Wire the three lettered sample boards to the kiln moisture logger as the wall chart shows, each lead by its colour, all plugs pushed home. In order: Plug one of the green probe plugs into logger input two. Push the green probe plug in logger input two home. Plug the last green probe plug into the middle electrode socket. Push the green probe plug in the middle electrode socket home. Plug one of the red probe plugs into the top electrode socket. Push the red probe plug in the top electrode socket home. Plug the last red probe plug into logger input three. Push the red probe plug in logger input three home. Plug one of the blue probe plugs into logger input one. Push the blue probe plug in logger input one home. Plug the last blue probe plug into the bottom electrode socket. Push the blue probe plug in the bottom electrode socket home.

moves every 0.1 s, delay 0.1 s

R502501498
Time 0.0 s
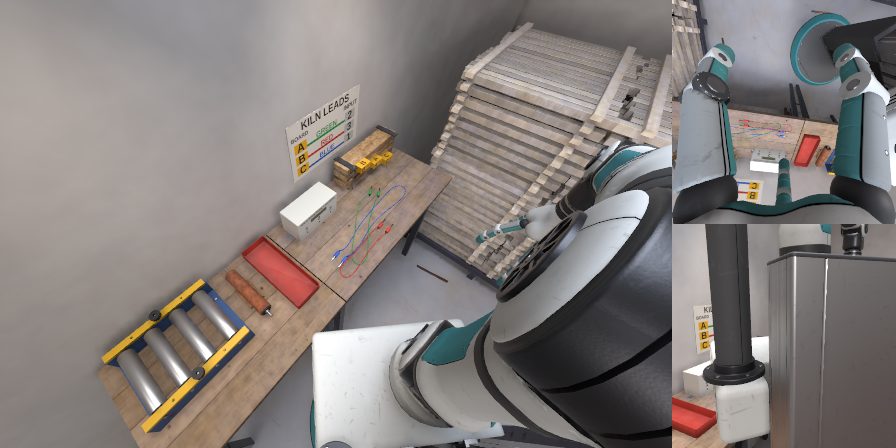C554 R604625320500600500400500490158t500410647i585472647m553573647r447573647l415472647e539528253

B500498501
B501494505
B503487511
B506479517
B510471523
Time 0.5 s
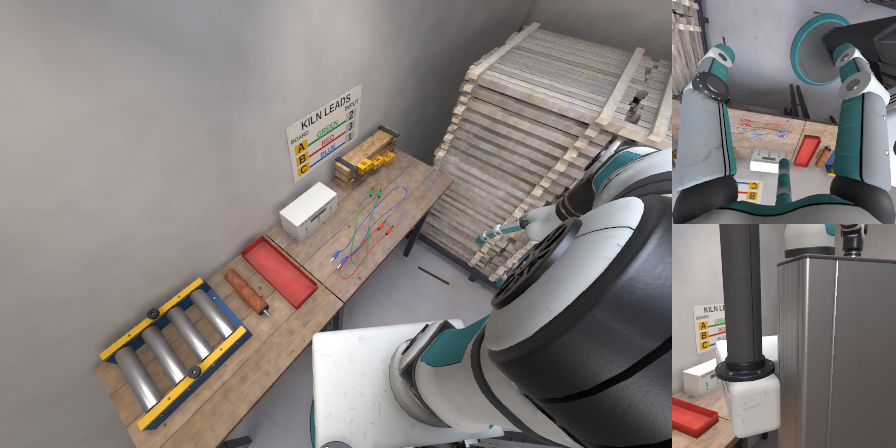C554 R603626319500600500400500490158t500410647i585472647m553573647r447573647l415472647e535528250

B514465528
B517459534
B521454539
B523448543
B524443547
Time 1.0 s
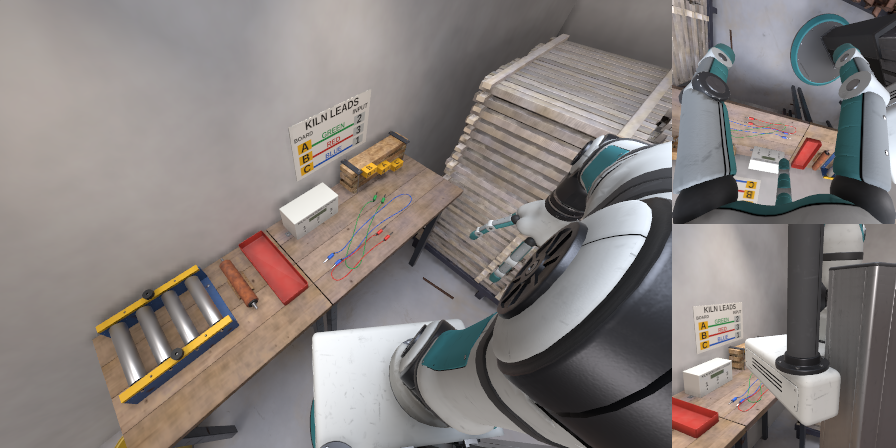C554 R600625324501600500401501490158t500410647i585472647m553573647r447573647l415472647e532528254

B524440550
B525438552
B526436553
B527435554
B527434555
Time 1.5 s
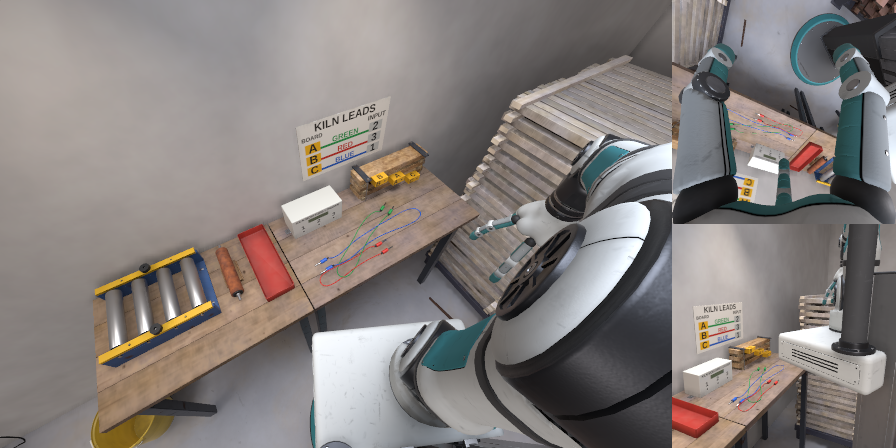C554 R599625324500600500400500490158t500410647i585472647m553573647r447573647l415472647e530528254

B527434555
B526435554
B525437552
B524440550
B524444547
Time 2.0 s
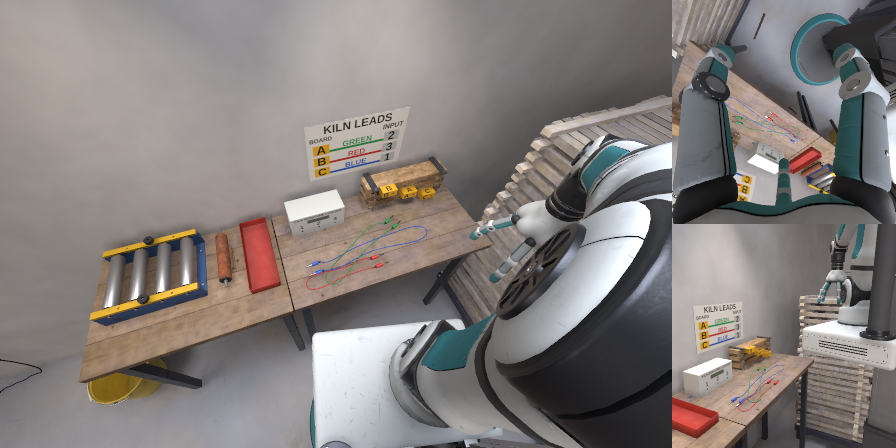C554 R599626324500600500400500490158t500410647i585472647m553573647r447573647l415472647e530528254

B522448544
B520452540
B517457536
B514462531
B512469526
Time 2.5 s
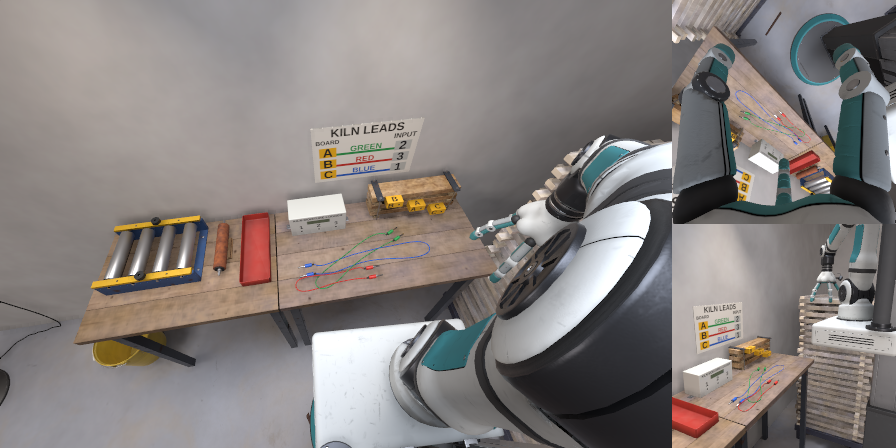C554 R599626324500600500400500490158t500410647i585472647m553573647r447573647l415472647e531528254

B509476520
B507483514
B504489508
hold
hold
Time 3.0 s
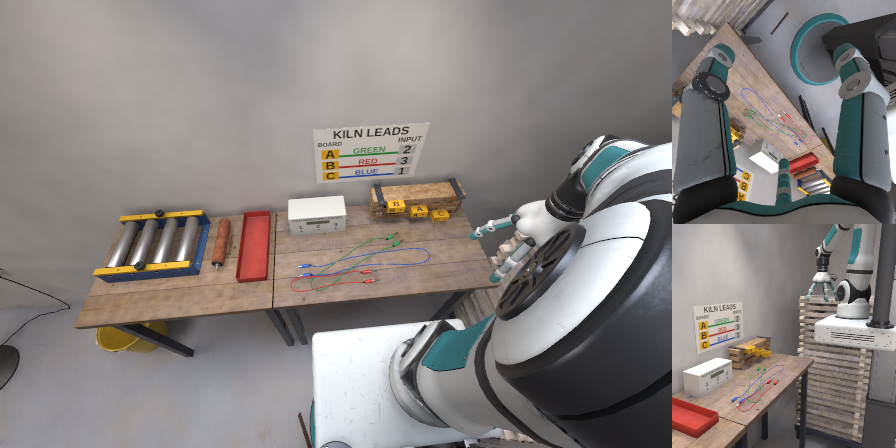C554 R599626324500600500400500490158t500410647i585472647m553573647r447573647l415472647e533528254

hold
hold
hold
Rt500502500i498501500m499498500r501498500l502501500
Rt500504501i494502502m496495502r504495502l506502502
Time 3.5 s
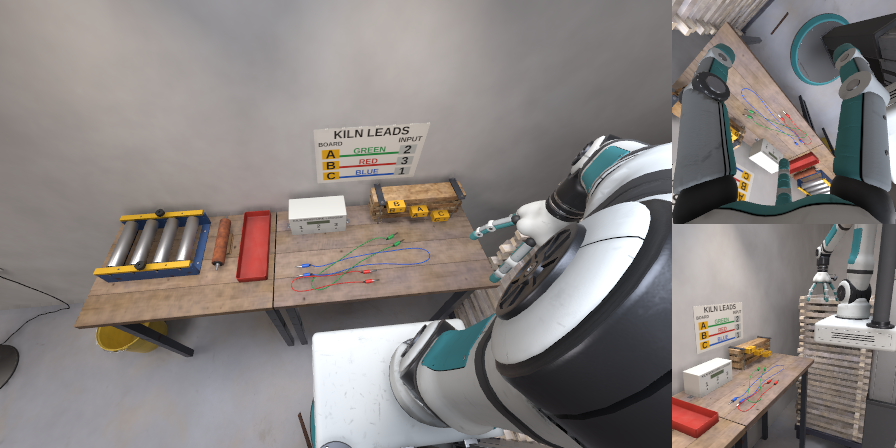C554 R599626324500600500400500490158t500410647i585472647m553573647r447573647l415472647e533528255

Rt500526507i484505505m490487505r510487505l516505505
Rt500526506i484505504m490487504r510487504l516505504
Rt500526505i484505504m490486504r510486504l516505504
Rt500530499i484505502m490486502r510486502l516505502
Rt500533495i484505501m490486501r510486501l516505501
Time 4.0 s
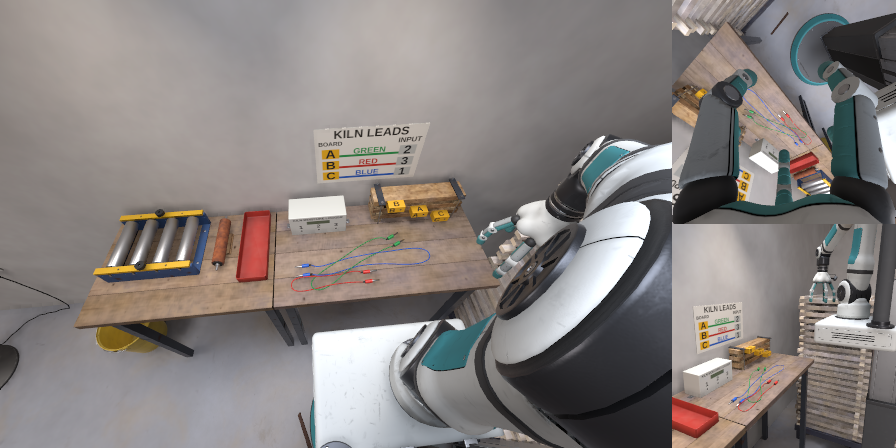C554 R599626324500600500400500490117t500441654i567478652m541557652r459557652l433478652e533528255

Rt500533492i484505501m490486501r510486501l516505501
Rt500530487i484505499m490486499r510486499l516505499
Rt500528484i484505499m490486499r510486499l516505499
Rt500524485i484505498m490487498r510487498l516505498
Rt500518488i486505498m491487497r509487497l514505498
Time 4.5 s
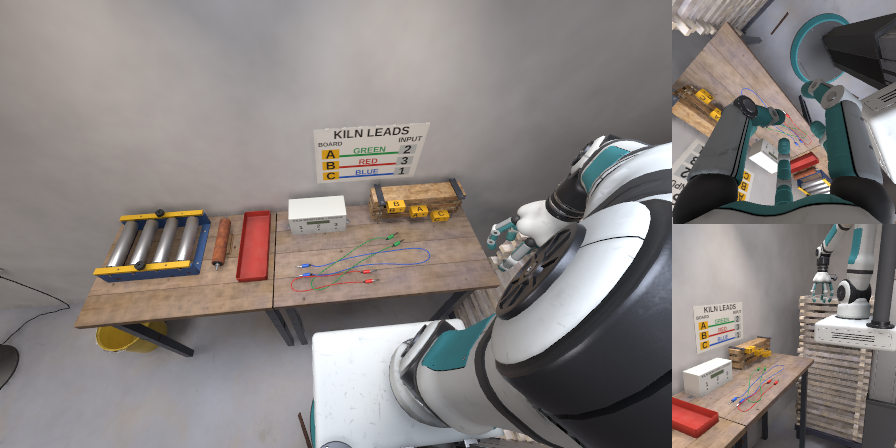C554 R599626324500600500400500490047t500492637i542486652m525535652r475535652l458486652e533528255

R501500501500501500500t500515489i487505497m493490496r507490496l513505497
R504503506499507498500t500514489i488504497m495493497r505493497l513504497
R507506511498514497500t500514483i488504497m497495497r503495497l512504497
R508508514498517496500t500515479i489503497l511503497
R508509515498517496500t500512483l507502498
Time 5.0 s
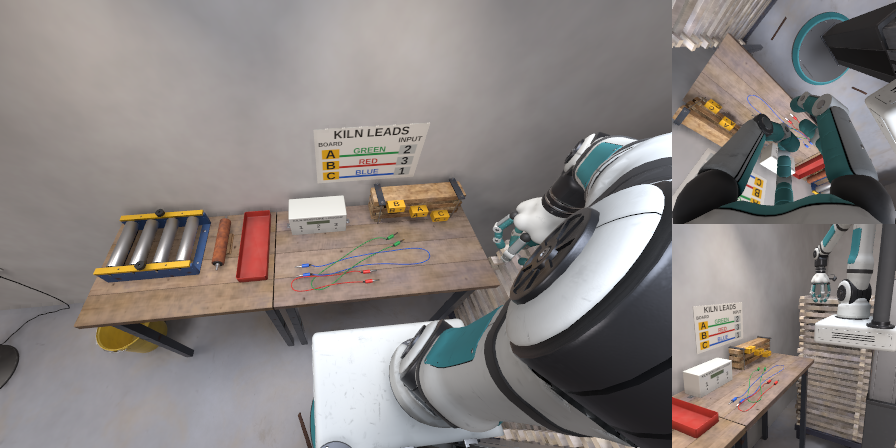C554 R601627327503600498400503504033t500518616i523493648m516522647r484522647l477493648e536527257

R507509516499517495500t500507487i496501499
R506509516500517494500
R505509516500517495500t500501496
R506509517501517495500
R505510518501517494500
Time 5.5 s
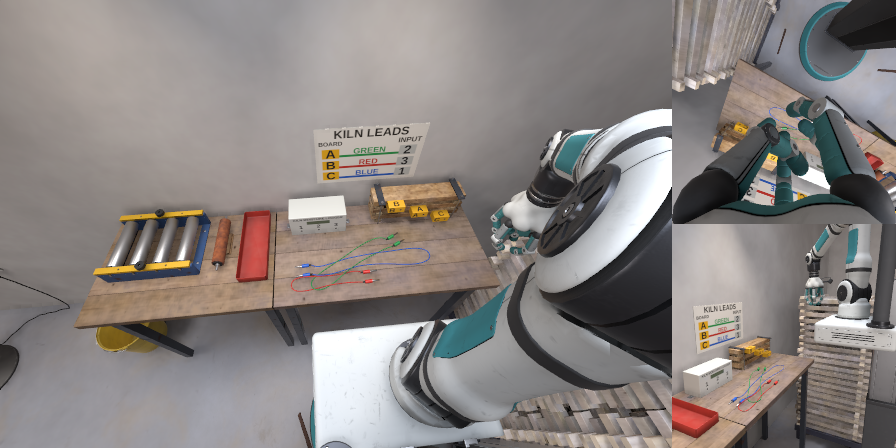C554 R605632336511599494407512536038t500527599i517494647m516522647r484522647l482494647e543527265

R504510519502517494500t500500501
R503510519502517494500
R503511519503517494500t500500501
R502512520504517495500
R501511521504516495500
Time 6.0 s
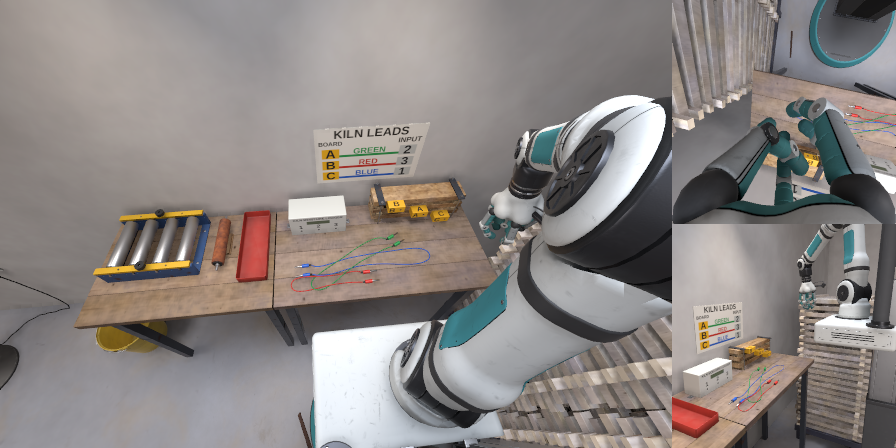C554 R607639346520598492426520564038t500528600i517494647m516522647r484522647l483494646e548527274

R499512521504516494500
R498512521505516494500
R498512522506516495500
R497513522507516495500
R496514522507516495500
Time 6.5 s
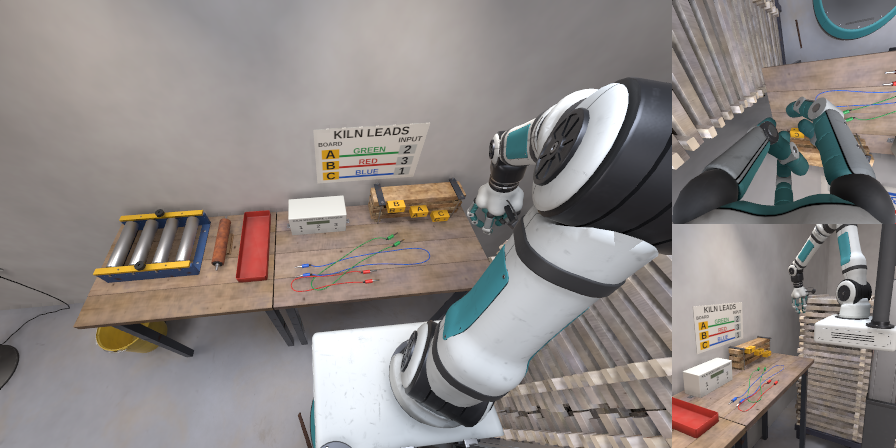C554 R606645358527596494451520585038t500528600i517494647m516522647r484522647l483494646e552529284

R494514522508516495500
R493515522508516495500
R492515523508516496500
R491515523509515497500
R490516523510515497500
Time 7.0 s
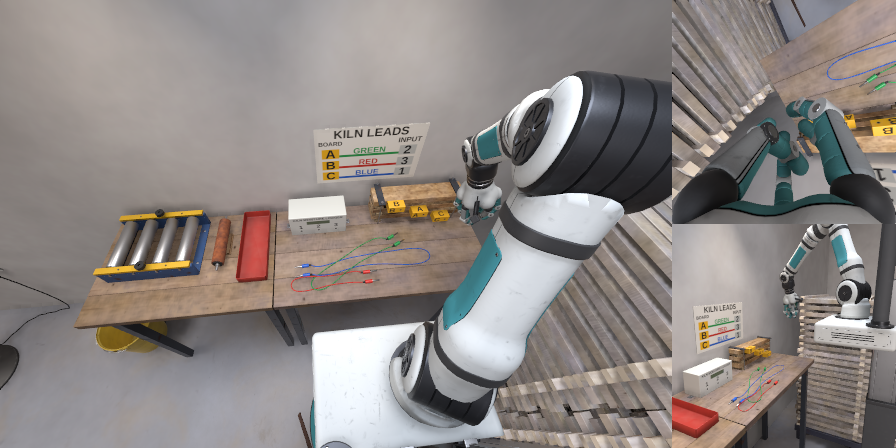C554 R603654371534594497480510598038t500528600i517494647m516522647r484522647l483494646e554533295

R489516522510515497500
R487517522510515497500
R486518522510515498500
R484518522511514499500
R483519521511514500500
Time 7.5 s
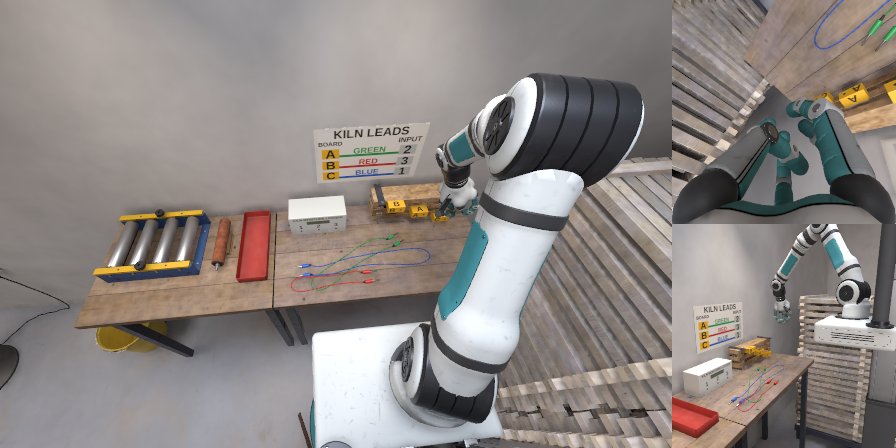C554 R596664384539592504509492599038t500528600i517494647m516522646r484522646l483494646e554538306

R482519520511514500500
R481520520511514500500
R479520520512514501500
R478521519512514502500
R477521517512514503500
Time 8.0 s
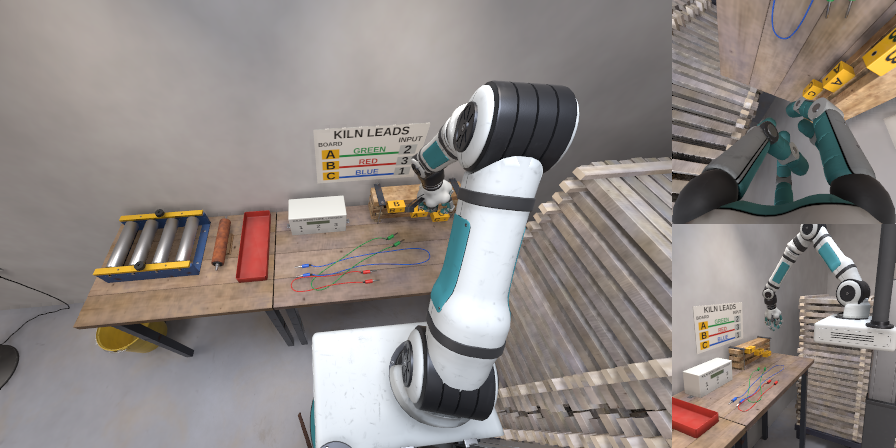C554 R585675396541591512535473590038t500528600i517494647m516522646r484522646l483494646e551545317

R476522516511514503500
R474523516511514504500
R473523515511514505500
R473523514511513505500
R473523511511513505500
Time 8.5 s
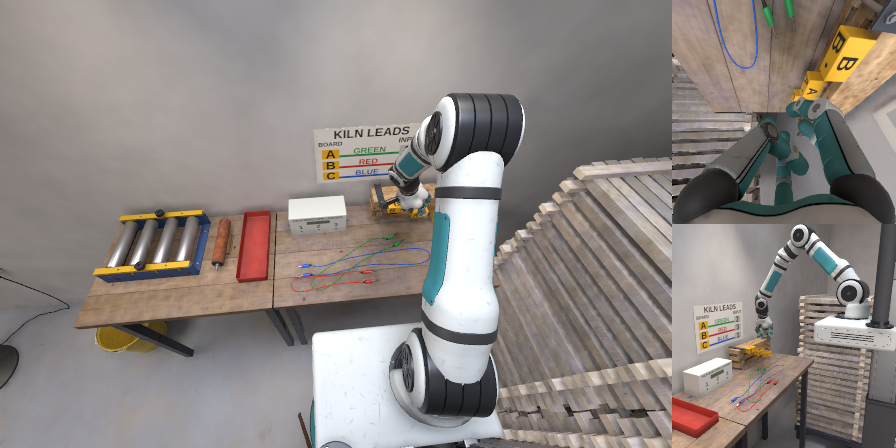C554 R571688406539590519559460570038t500528600i517494647m516522646r484522646l483494646e546553326

R474521510510512505500
R479517507507509505500
R485512504505507504500
R493505501
R498501499
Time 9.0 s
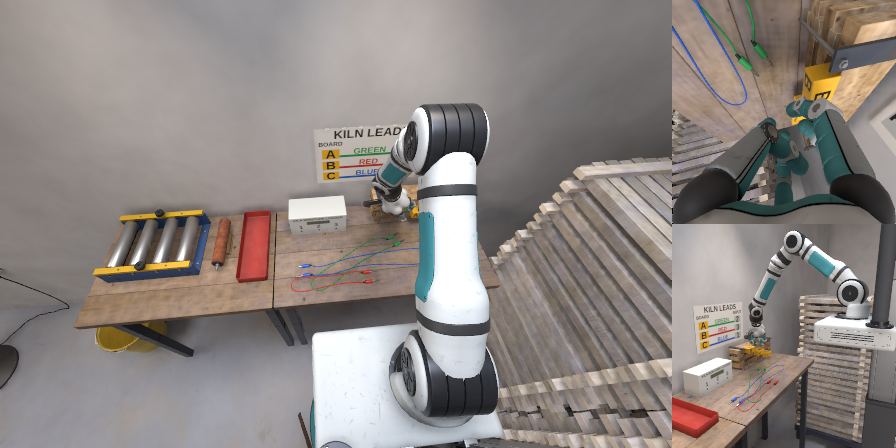C554 R559697410536590525573456552038t500528600i517494647m516522646r484522646l483494646e540559333

R501499499
hold
hold
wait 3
R501499498
hold
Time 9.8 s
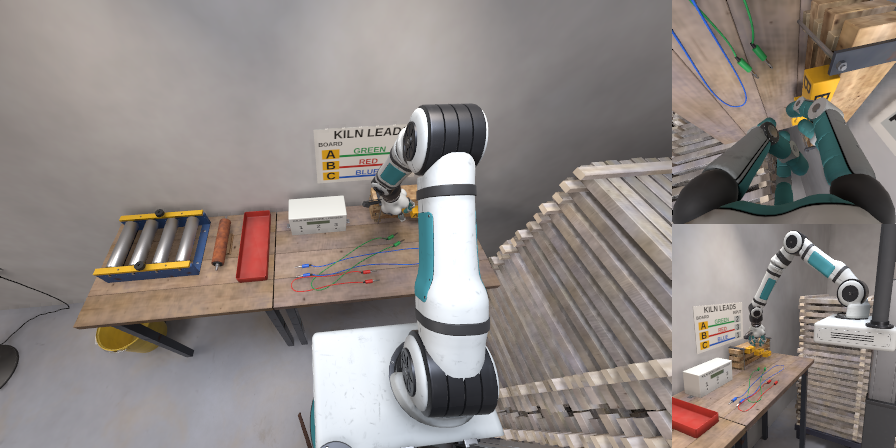C554 R559697410536590525573456552038t500528600i517494647m516522646r484522646l483494646e540560333

hold
R501499499
hold
R501500499
R500508498
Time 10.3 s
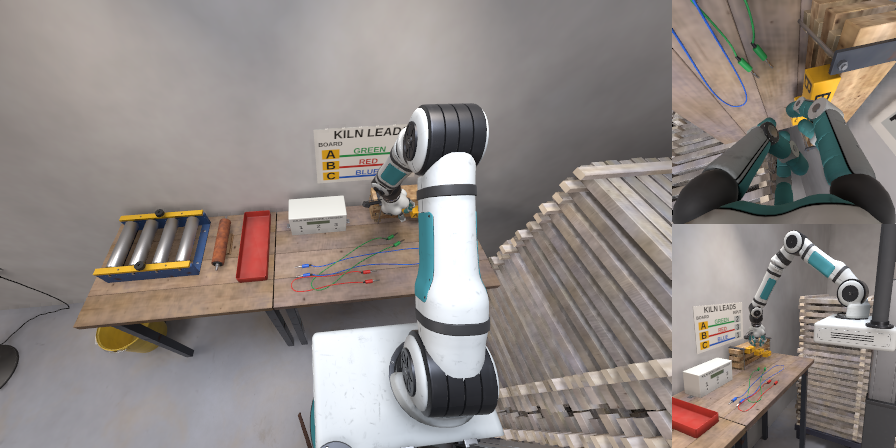C554 R559697410536590525573456552038t500528600i517494647m516522646r484522646l483494646e540560333

R499518497500501500500
R498529497500502500500
R498537496501502500500
R497538495501502500500
R497535495
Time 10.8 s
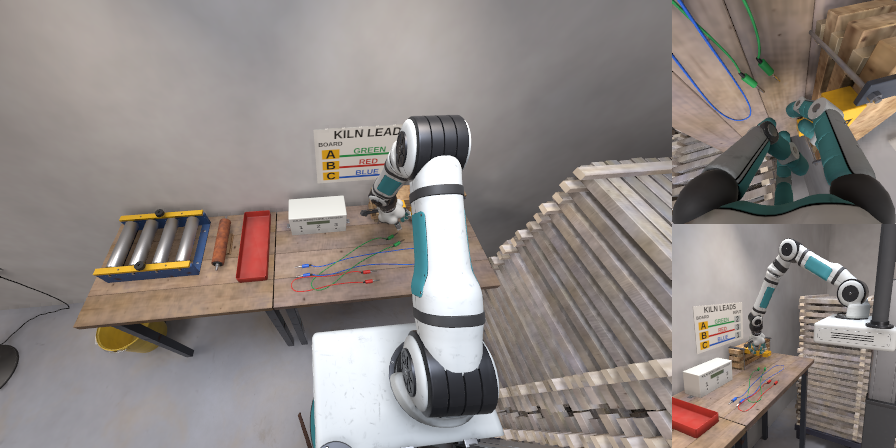C554 R558712409537590524575456550038t500528600i517494647m516522646r484522646l483494646e539567338

R498527496
R499519497501501501500
R500509498
R500503499500500500500
hold
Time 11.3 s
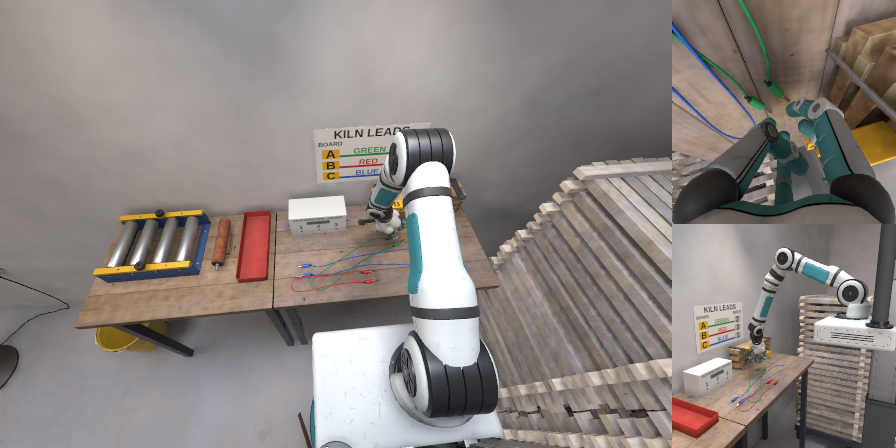C554 R557723408537590524576456549038t500528600i517494647m516522646r484522646l483494646e538577344

hold
R501499499
hold
hold
R501508498
R501519498
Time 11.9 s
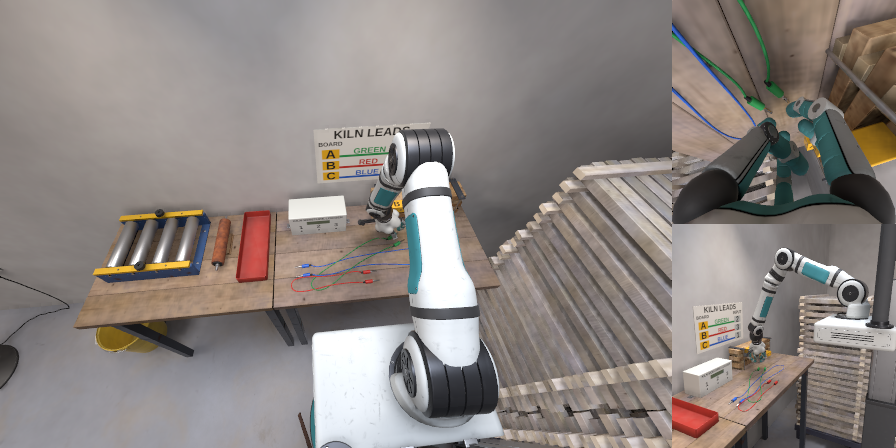C554 R557723408537590524575456549038t500528600i517494647m516522646r484522646l483494646e538577344

R501526499500499500500
R500528499
R500523499
R500515499
R501507499
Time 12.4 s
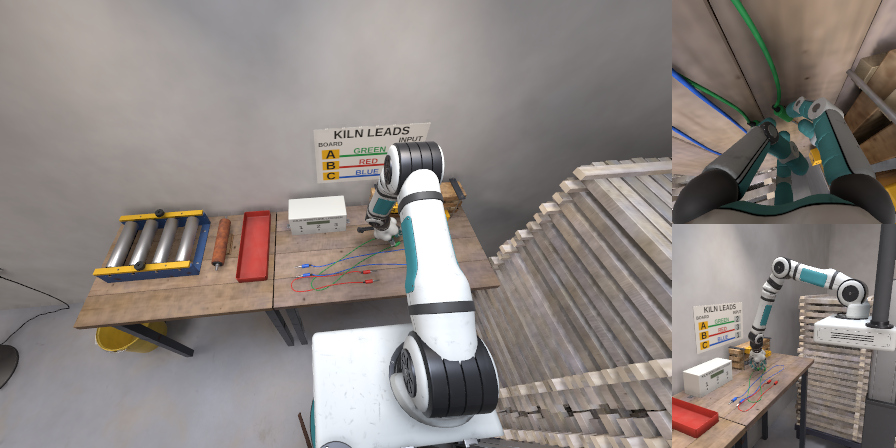C554 R557736407537590524575456550038t500528600i517494647m516522646r484522646l483494646e537588348

hold
Ri501498501l499498501
Ri501497502l498497502
Ri502495502l498495502
Ri502494503l497494503
Ri503493503l497494503
Ri504493503l497493503
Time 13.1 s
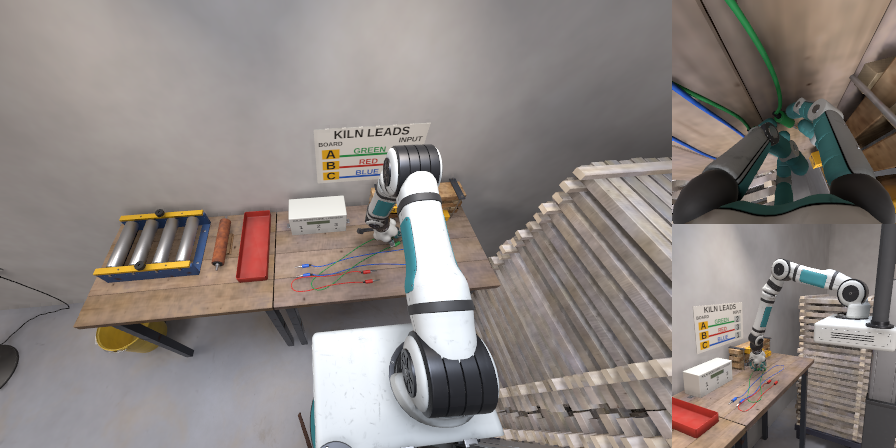C554 R557737408537590524575456550038t500528600i517495646m516522646r484522646l483495646e537589349

Ri493502499l507502499
Ri486505492l514505492
Rl513504492
R501501499i492500495l508501495
Ri493498496l508498496
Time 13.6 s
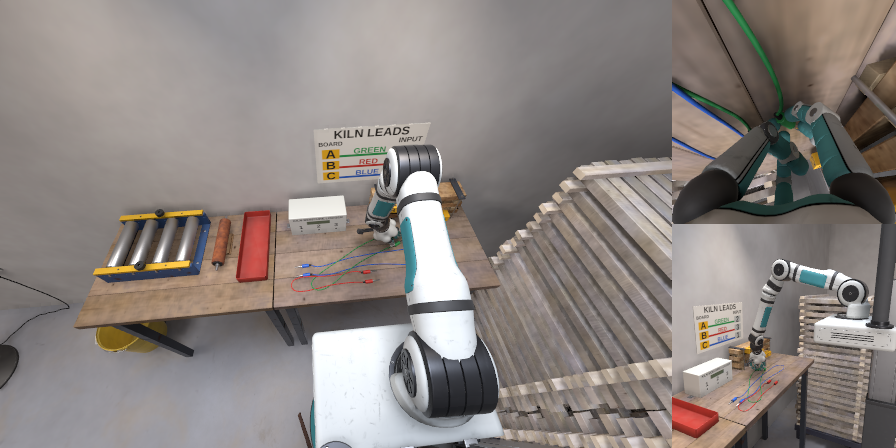C554 R557738408537590524575456550038t500528600i513498645m516522646r484522646l487498645e537589349

Ri493498497
hold
Rl507499497
hold
hold
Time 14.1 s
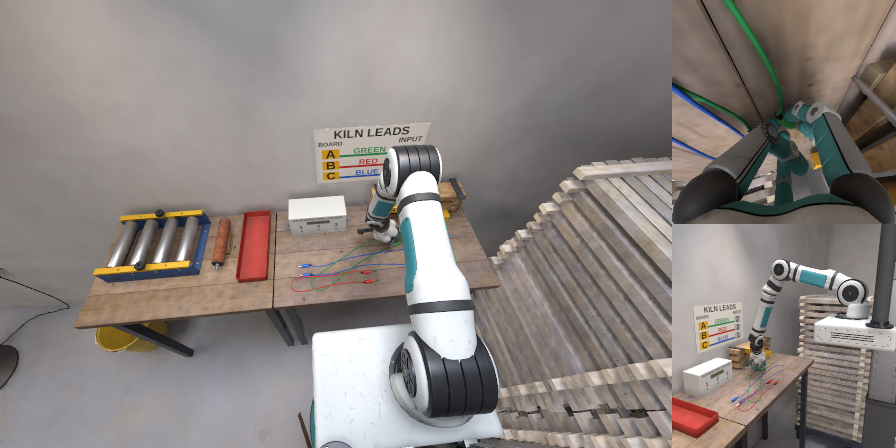C554 R557738407537590524575456550038t500528600i513498645m516522646r484522646l487497645e537589349

R501496499
R501491499
R500485499
R498481498
R496480499
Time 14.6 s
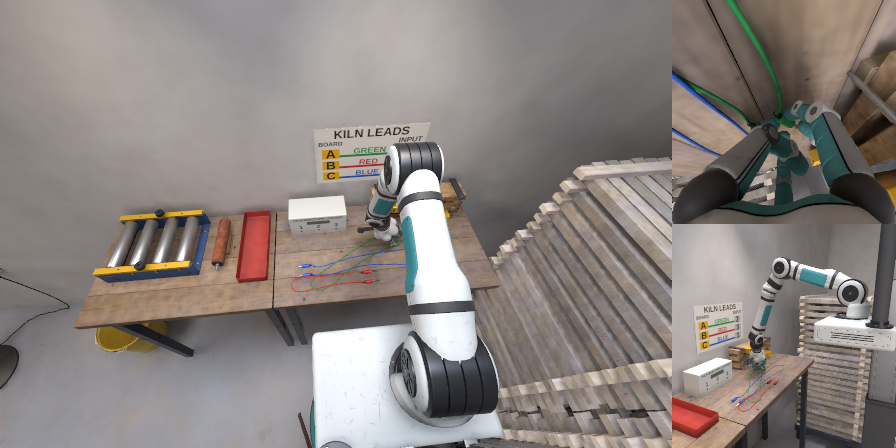C554 R557735407537590524575456550038t500528600i513496646m516522646r484522646l487496645e537586347

R496484498
R498490499
hold
hold
hold
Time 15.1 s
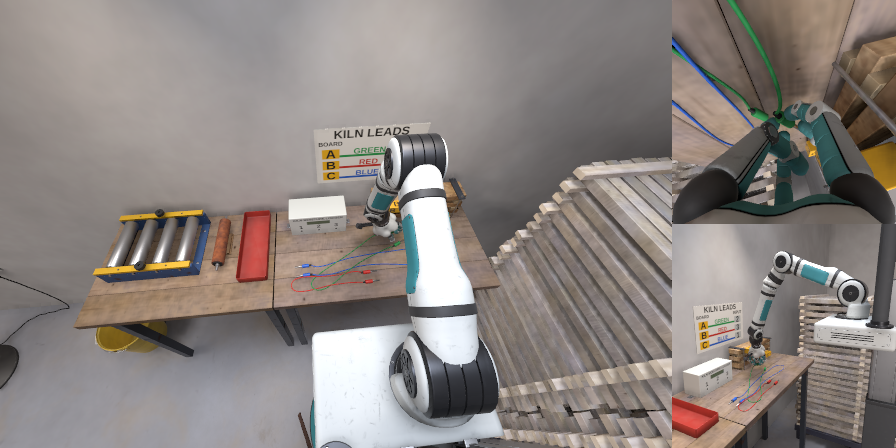C554 R555728407537590524575456550038t500528600i513496646m516522646r484522646l487496645e536581345

Ri493502499m502503500r498503500l508502498
Ri487504491l513504491
Ri486504491
Rl513502491
Ri487500492l512500493
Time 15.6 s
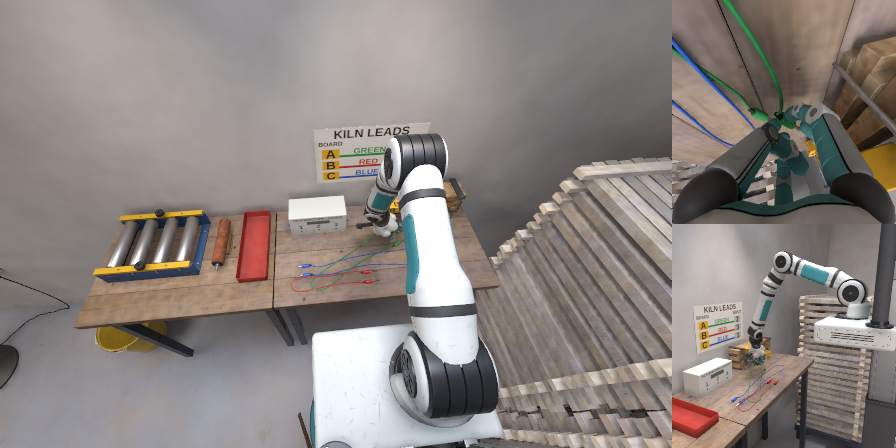C554 R555728407537590524575456550042t500528600i513499645m518524646r482524646l488499644e536581345

hold
hold
hold
hold
R491499497500497500500
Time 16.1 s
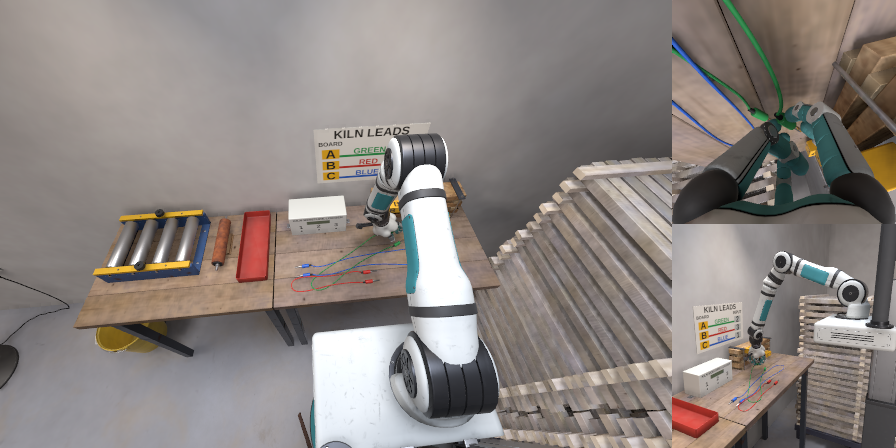C554 R555728407537590524575456550043t500528600i513498645m518524647r482524647l488498644e536581345

R481499495499493500500
R471499493498489500500
R465499492498486500500
R461499491497483499500
R461499491497482499500
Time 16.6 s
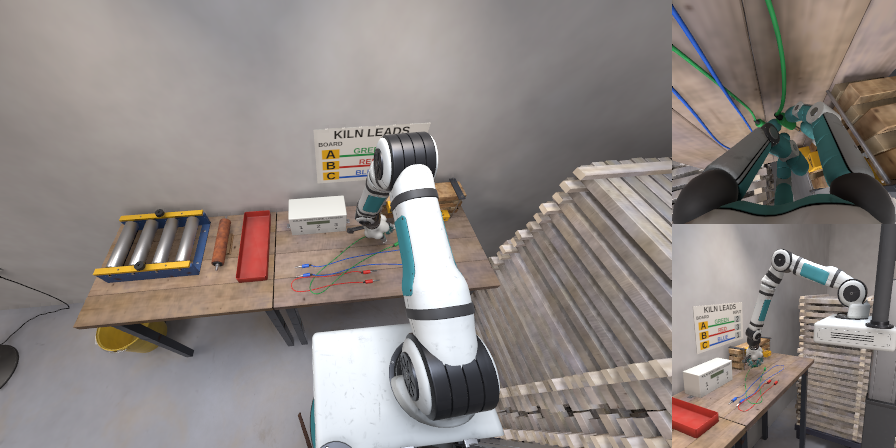C554 R543728405533590527566457562043t500528600i513498645m518524647r482524647l488498644e530579344

R462499492498482500500
R463499492498482500500
R463499492498482499500
R463500491498482499500
R463500491499482500500
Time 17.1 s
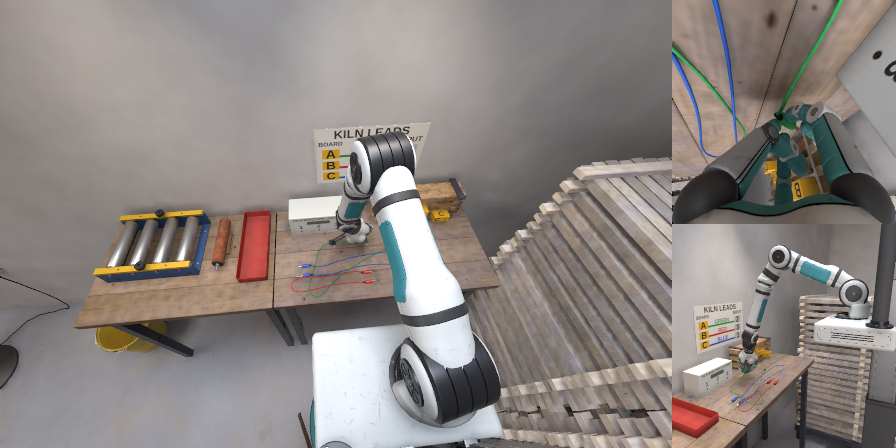C554 R522728401524591533540459582043t500528600i513498645m518524647r482524647l488498644e519577340

R464499492499482500500
R463499492499482500500
R461499492499482500500
R459501493499482500500
R459503494500483500500
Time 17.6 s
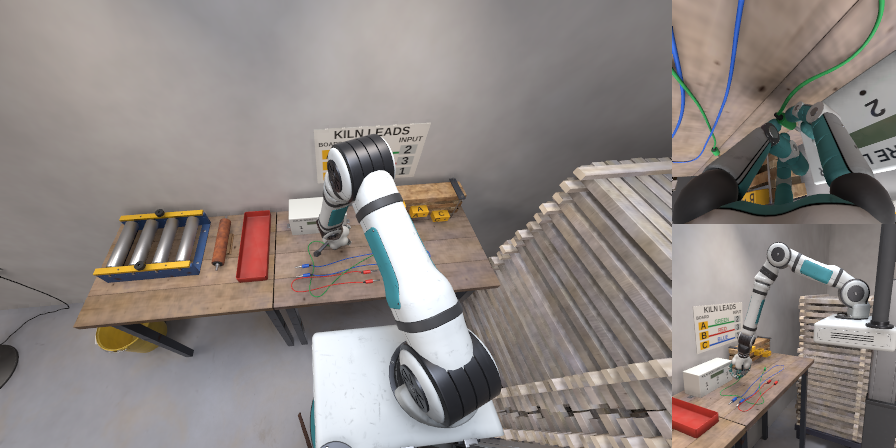C554 R500728397513592538510461592043t500528600i513498645m518524647r482524647l488498644e510577336

R462507496500485500500
R466509497500488501500
R474508500501492501500
R483507500501495501500
R492503501
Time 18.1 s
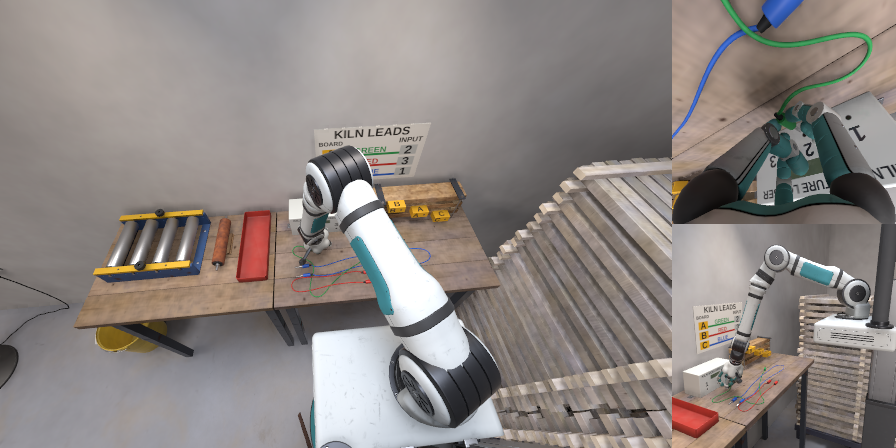C554 R481732395504592540486461591043t500528600i513498645m518524647r482524647l488498644e501582334

hold
R501499499
hold
hold
hold
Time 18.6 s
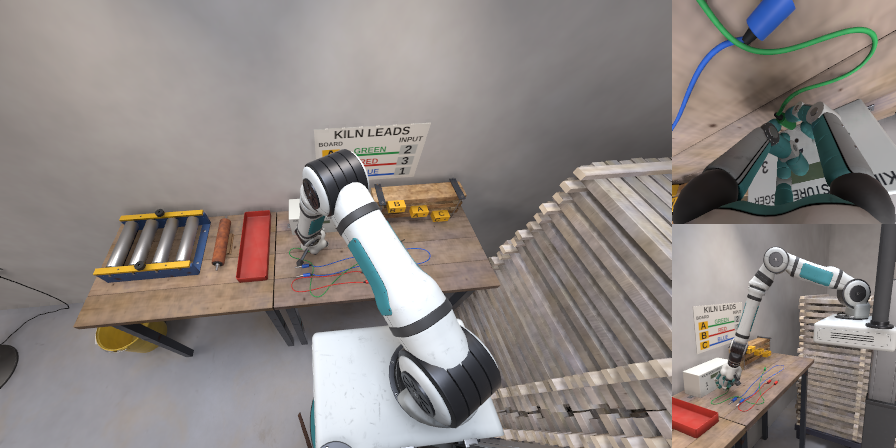C554 R478733396503591540485461591043t500528600i513498645m518524647r482524647l488498644e500583334

hold
hold
hold
Rm495494500r505494500
hold
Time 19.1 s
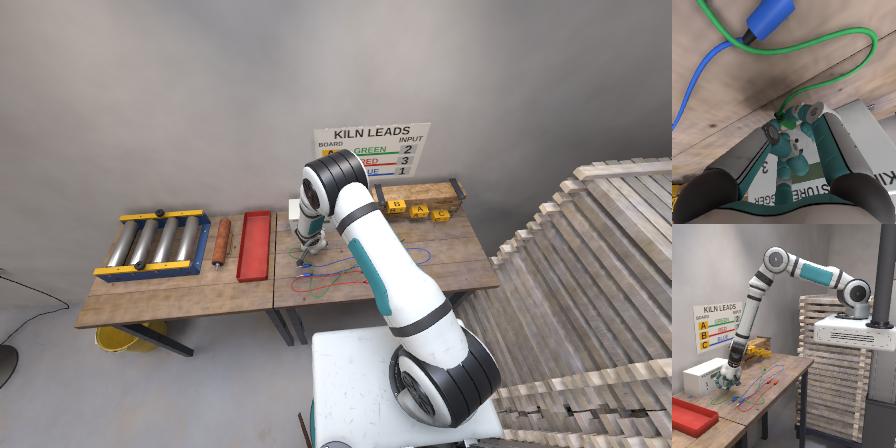C554 R478733396502592540485461591043t500528600i513498645m518524647r482524647l488498644e500583334

hold
hold
hold
hold
hold
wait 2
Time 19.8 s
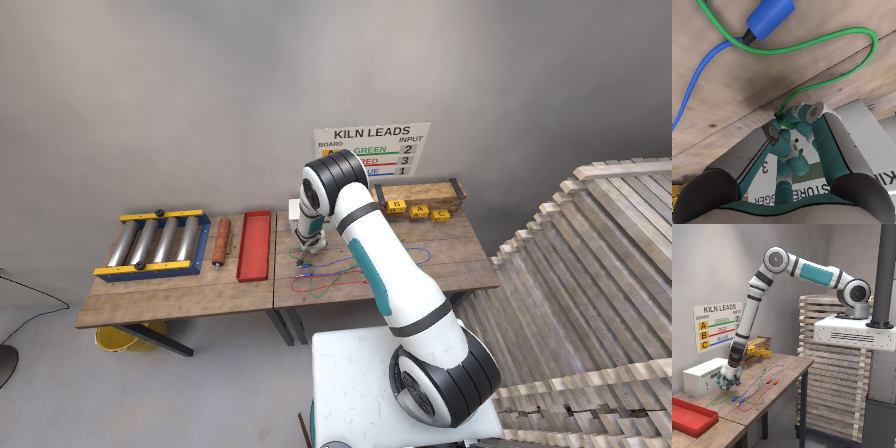C554 R478733396502591540485461591033t500528600i513498645m513518647r487518647l488498644e500583334

R504498501
R507497504
R509497505501501500500
R509497504
R507497505
R505497506501500500500
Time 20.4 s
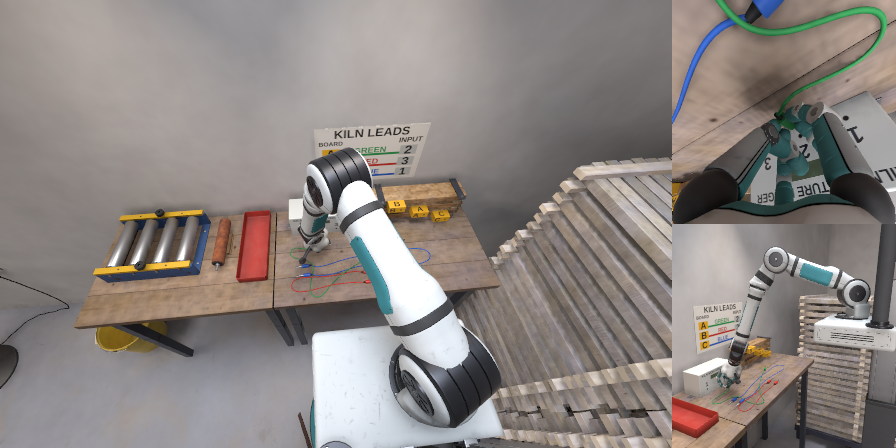C554 R481733398503591541486460591033t500528600i513498645m513518647r487518647l488498644e502583335

R503498507
R501499508
R500499509
R500498508
R500497508
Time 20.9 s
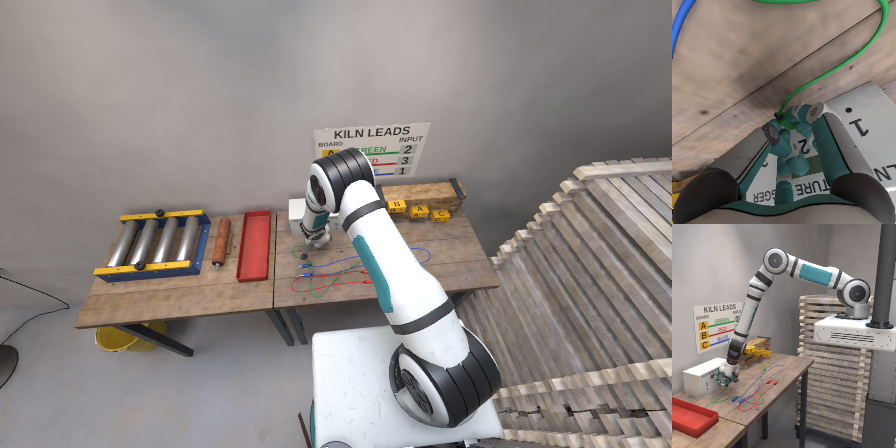C554 R482732402503591542486459590033t500528600i513498645m513518647r487518647l488498644e503584336

R500497507
R500497505
hold
R501499502
hold
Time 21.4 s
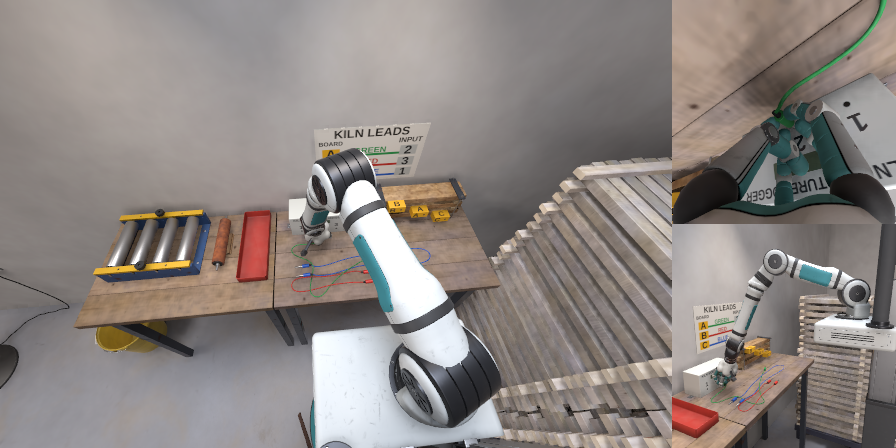C554 R482732405503591541486459590033t500528600i513495645m513518647r487518647l488495645e503585337

hold
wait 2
R501498502
hold
R501499501
hold
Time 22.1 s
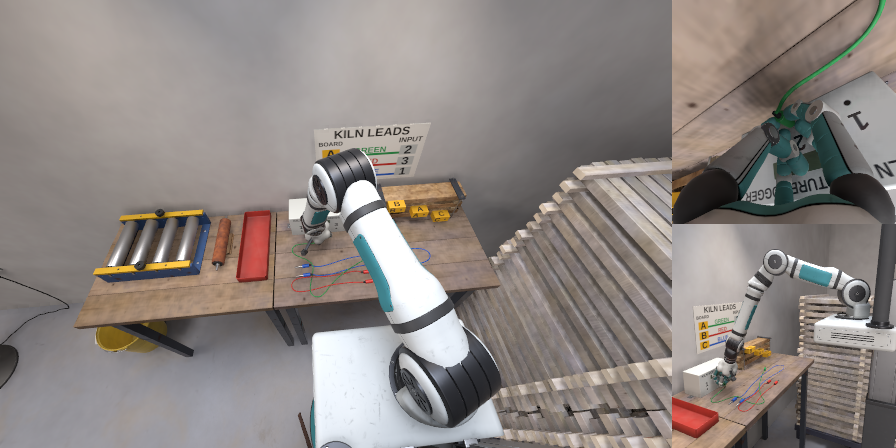C554 R482732406503591541486459590033t500528600i513495645m513518647r487518647l488496644e504585337

hold
hold
Ri506498500l494498500
hold
Ri506498500l494498500
Ri506498499l493498499
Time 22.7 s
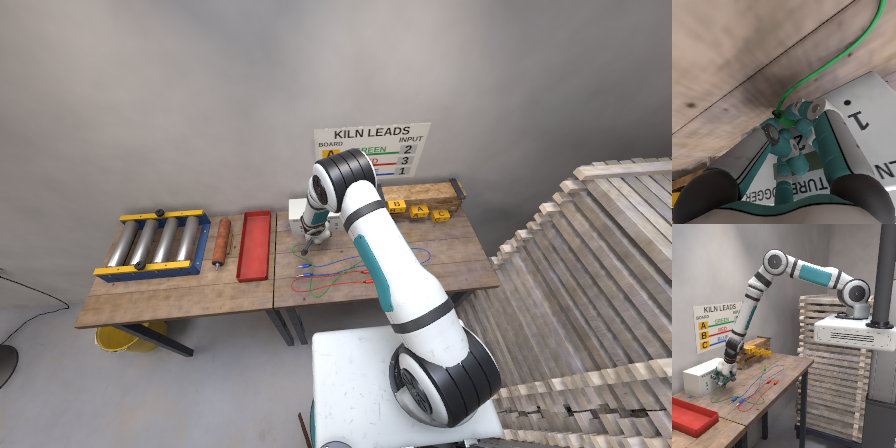C554 R482732406503591542486459590032t500528600i516494645m513518647r487518646l485495644e504585337

Ri504499500l494498500
Ri502499500r500501501l496499500
Ri500500501
hold
hold
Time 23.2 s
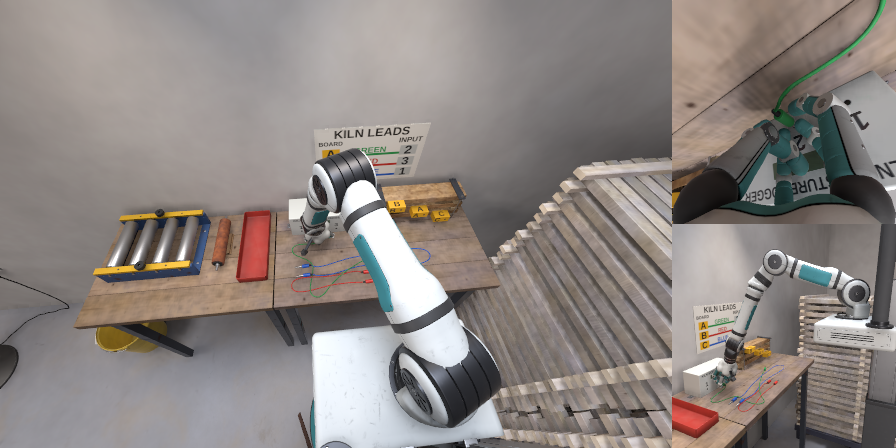C554 R482732406503591542486459590033t500528600i521493645m513518646r487518647l478493644e504585337

hold
Rr500500499
R502499497501500500500
R502500495504500500500
R502501493506499500500l501500501
